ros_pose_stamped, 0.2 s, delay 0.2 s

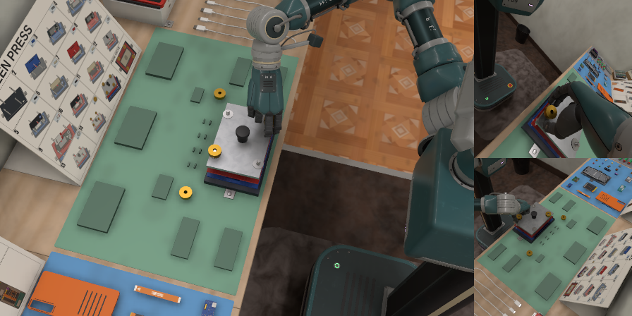R 425 -151 87, 0 -1 -100, -28 96 -1, 37, tips 14 21 124, 24 73 126, 6 74 125, -10 42 59, -22 40 54. Base. Camera 351 498 1051, 11 -48 -87, -97 -26 2
pose: {position: {x: 0.4246, y: -0.1514, z: 0.0871}, orientation: {x: -0.142, y: 0.990, z: -0.004, w: 0.001}}
gripper: {position: 0.0374}
thumb: {thumb_x: 0.0143, thumb_y: 0.0208, thumb_z: 0.1243}
index: {index_x: 0.0244, index_y: 0.0728, index_z: 0.1258}
middle: {middle_x: 0.0062, middle_y: 0.0735, middle_z: 0.1247}
ring: {ring_x: -0.0101, ring_y: 0.0423, ring_z: 0.0591}
little: {little_x: -0.0221, little_y: 0.0405, little_z: 0.0541}
base: {forward: 0.0000, left: 0.0000, turn_left: 0.000}

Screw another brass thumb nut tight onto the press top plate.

pose: {position: {x: 0.4245, y: -0.1508, z: 0.0873}, orientation: {x: -0.560, y: 0.829, z: -0.002, w: 0.000}}
thumb: {thumb_x: 0.0145, thumb_y: 0.0202, thumb_z: 0.1243}
index: {index_x: 0.0234, index_y: 0.0728, index_z: 0.1258}
middle: {middle_x: 0.0062, middle_y: 0.0732, middle_z: 0.1254}
ring: {ring_x: -0.0101, ring_y: 0.0393, ring_z: 0.0648}
little: {little_x: -0.0209, little_y: 0.0392, little_z: 0.0589}
base: {forward: 0.0002, left: 0.0000, turn_left: 0.000}
